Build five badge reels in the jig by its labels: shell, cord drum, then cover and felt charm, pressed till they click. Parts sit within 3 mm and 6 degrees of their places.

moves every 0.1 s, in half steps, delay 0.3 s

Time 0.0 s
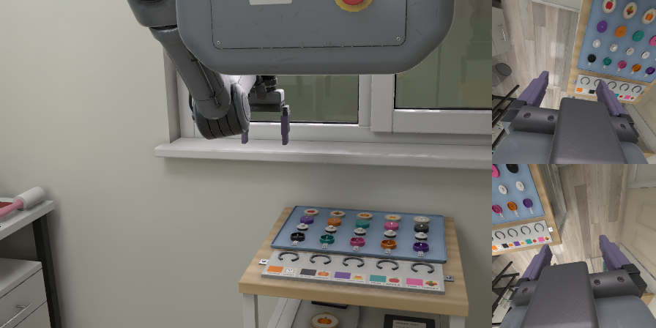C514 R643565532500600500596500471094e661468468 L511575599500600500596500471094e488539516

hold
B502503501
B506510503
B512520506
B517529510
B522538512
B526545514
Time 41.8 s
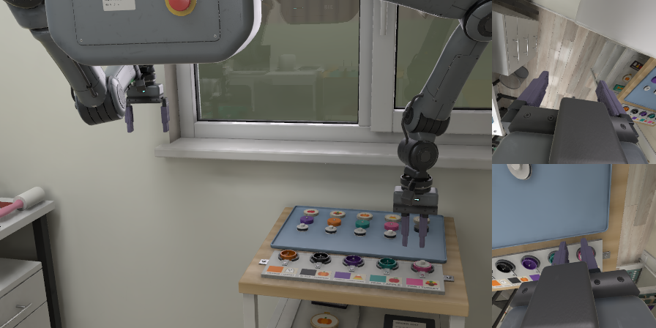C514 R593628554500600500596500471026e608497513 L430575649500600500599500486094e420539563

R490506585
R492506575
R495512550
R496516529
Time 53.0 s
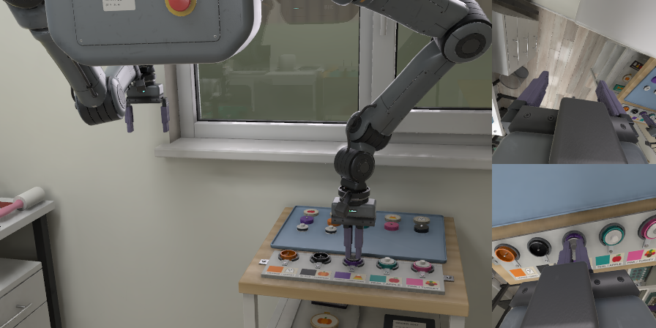C514 R558632548500600500596500471011e602506521 L430575649500600500599500486094e420539563

hold
hold
hold
hold
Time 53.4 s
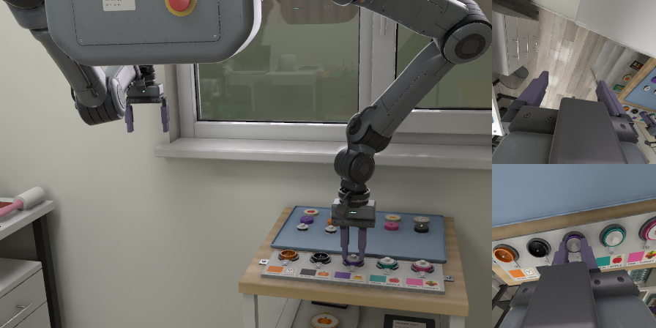C514 R558632549500600500596500472026e602507521 L430575649500600500599500486094e420539563

R500484500
R499470506
R498474531
R495486558500502500500
R491496581e475506552
R489502590
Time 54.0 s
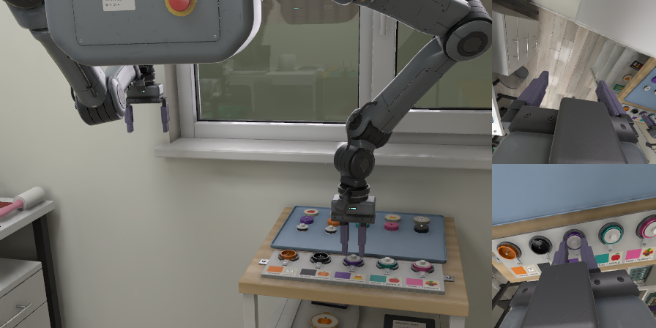C514 R558629549500600500596500471026e603505521 L430575649500600500599500486094e420539563

R490502594
R491502591498502500500
R492502593
R489504592e454508556
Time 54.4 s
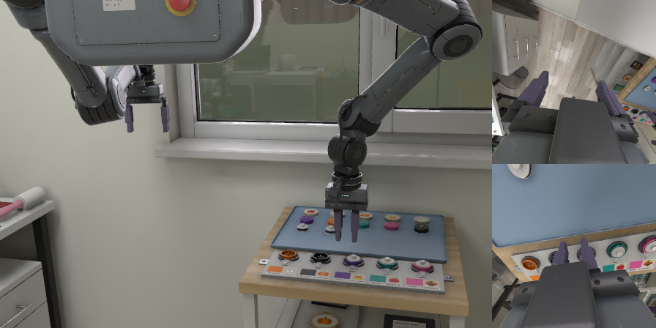C514 R556627565500600501596500471026e598506530 L430575649500600500599500486094e420539563

R490506584e453506552
R493506577e452512546
R496512554e461512532
R498516531e473510518
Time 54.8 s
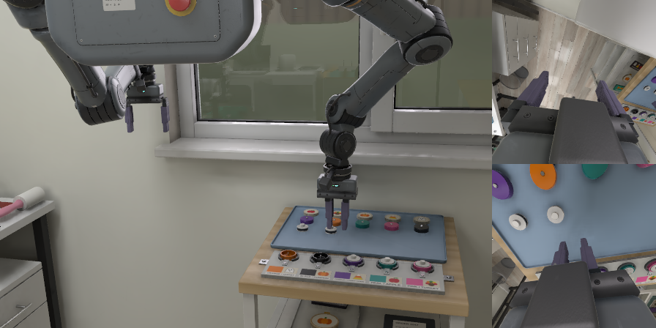C514 R554628586500600499595500470026e589509542 L430575649500600500599500486094e420539563

R498512513e485506509
R499506504
hold
hold
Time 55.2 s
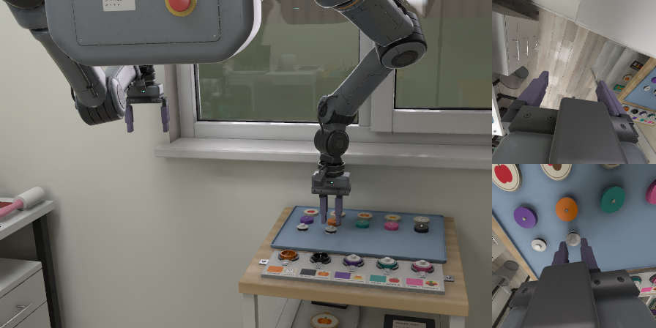C514 R553631598500600500595500470026e580512550 L430575649500600500599500486094e420539563

hold
hold
hold
R502500498
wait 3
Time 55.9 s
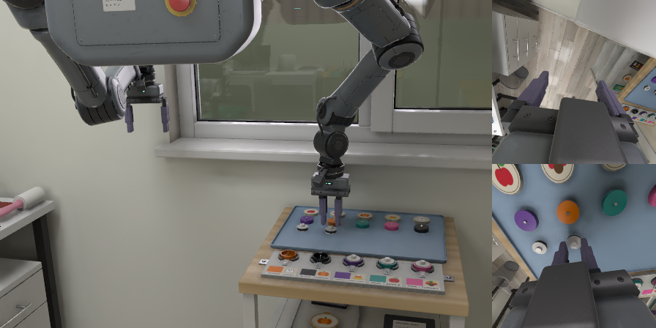C514 R553631599500600500595500470026e579512551 L430575649500600500599500486094e420539563

R500506500
R500512498500502500481
R498514498
R498510500
hold
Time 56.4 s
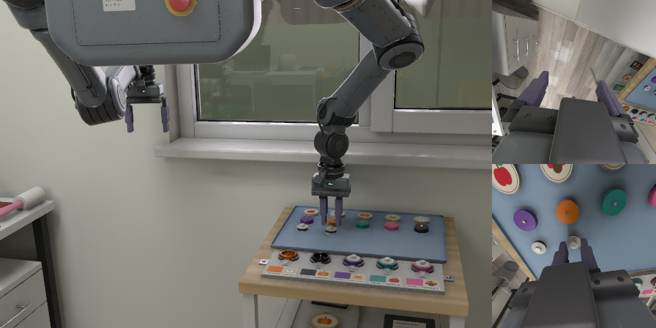C514 R553632599500600500595500470026e579512550 L430575649500600500599500486094e420539563

hold
R500500500
hold
hold
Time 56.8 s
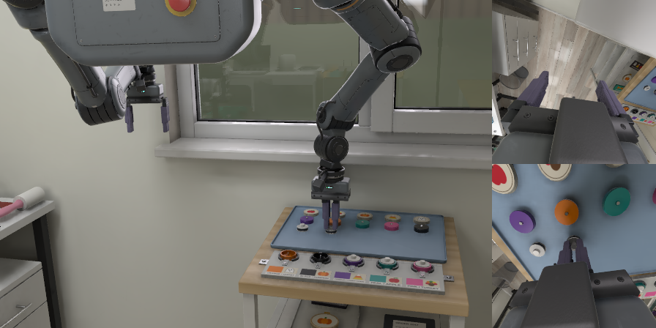C514 R553634598500600500595500469011e578513550 L430575649500600500599500486094e420539563

hold
R500484500
R499470494
R492470469
R481480434500498500500
R475488411e543488459
R473492403e539490460
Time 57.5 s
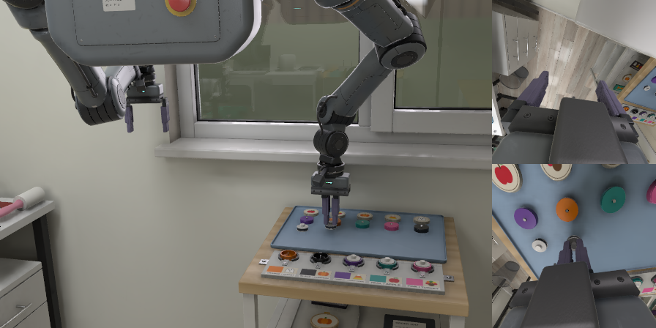C514 R553630597500600500595500469011e580512550 L430575649500600500599500486094e420539563

R471494402500498502500e535496459
R470494400e530500457
R471494404e523502463
R473498414
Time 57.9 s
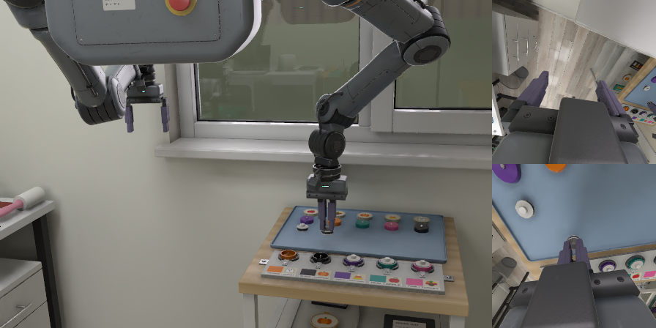C514 R547627578500600500595500470011e589509541 L430575649500600500599500486094e420539563

R481506436
R488512462
R495512483
hold
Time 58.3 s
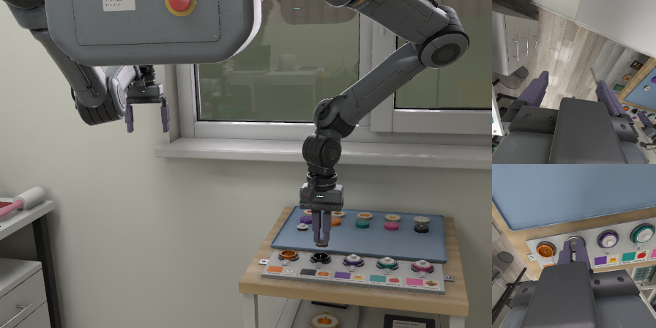C514 R541626557500600500596500471011e595510533 L430575649500600500599500486094e420539563

hold
hold
hold
R500506498
R500512498
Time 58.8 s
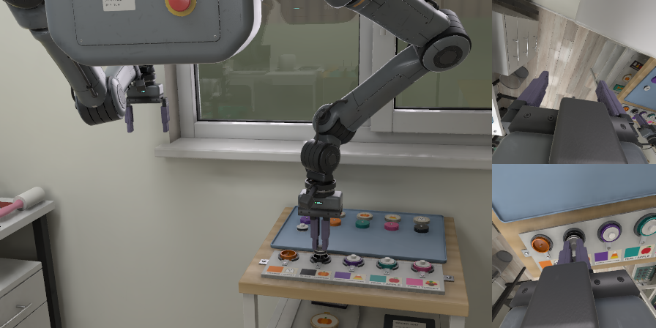C514 R540628554500600500596500471011e595511531 L430575649500600500599500486094e420539563

R500514498
R500512500
R500510500
R500510500500498500514
R500508500
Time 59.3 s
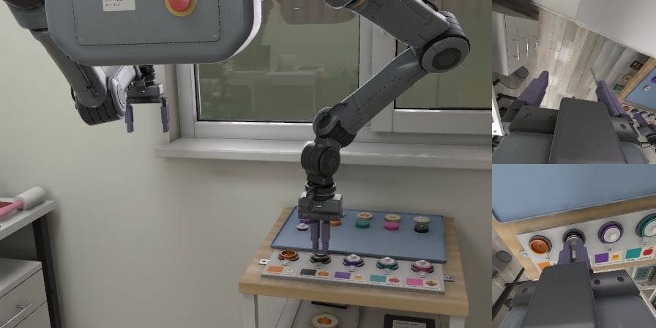C514 R540630554500600500596500471011e594512531 L430575649500600500599500486094e420539563

R500504500
hold
hold
hold
